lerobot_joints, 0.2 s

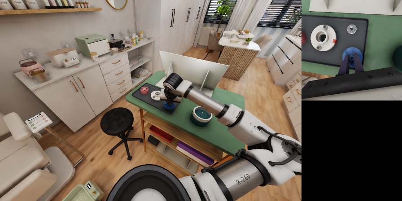R joints 80 92 -79 126 -103 87 63, 693 -141 54, 39 -13 -91, -30 -95 0, 15. Torso joints 601. Base. Camera 252 -4 497, 72 -3 -69, -5 -100 0
{"j1.pos": 80.1, "j2.pos": 92.3, "j3.pos": -78.6, "j4.pos": 126.0, "j5.pos": -103.3, "j6.pos": 87.0, "j7.pos": 63.3, "grip.pos": 13, "t1.pos": 601.1, "forward.pos": 0.0, "left.pos": 0.0, "turn_left.pos": 0.0}

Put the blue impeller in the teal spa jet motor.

{"j1.pos": 84.0, "j2.pos": 94.6, "j3.pos": -73.7, "j4.pos": 125.3, "j5.pos": -98.2, "j6.pos": 90.1, "j7.pos": 63.5, "grip.pos": 0, "t1.pos": 601.1, "forward.pos": -0.2, "left.pos": -0.2, "turn_left.pos": 0.0}
